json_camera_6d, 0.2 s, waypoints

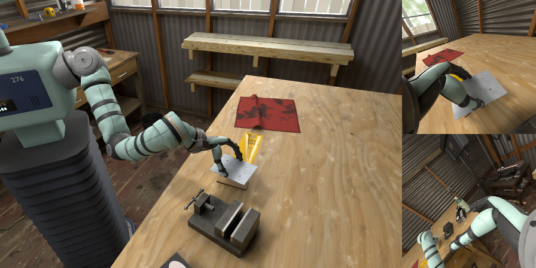R -538 5 447, 95 -9 29, 27 70 -66, 81, tips 13 -10 103, 18 89 104, 3 90 105. L 85 85 671, 51 83 23, -60 53 -60, 60, tips 12 -4 105, 18 -73 106, 4 -80 105. Camera 1643, -3 -81 -59
{"right": {"position": [-0.538, 0.005, 0.447], "rotation": [0.148, -0.706, -0.693, 0.270, 0.703, -0.658], "gripper": 0.081, "thumb": [0.013, -0.010, 0.103], "index": [0.018, 0.089, 0.104], "middle": [0.003, 0.090, 0.105]}, "left": {"position": [0.085, 0.085, 0.671], "rotation": [0.618, -0.166, -0.768, -0.601, 0.531, -0.598], "gripper": 0.060, "thumb": [0.012, -0.004, 0.105], "index": [0.018, -0.073, 0.106], "middle": [0.004, -0.080, 0.105]}}

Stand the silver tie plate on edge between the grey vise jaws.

{"right": {"position": [-0.538, 0.005, 0.447], "rotation": [0.148, -0.706, -0.693, 0.270, 0.703, -0.659], "gripper": 0.081, "thumb": [0.013, -0.010, 0.103], "index": [0.018, 0.089, 0.104], "middle": [0.003, 0.090, 0.105]}, "left": {"position": [0.085, 0.079, 0.660], "rotation": [0.484, -0.113, -0.867, -0.713, 0.524, -0.466], "gripper": 0.045, "thumb": [0.013, -0.019, 0.105], "index": [0.017, -0.065, 0.106], "middle": [0.004, -0.074, 0.105]}}
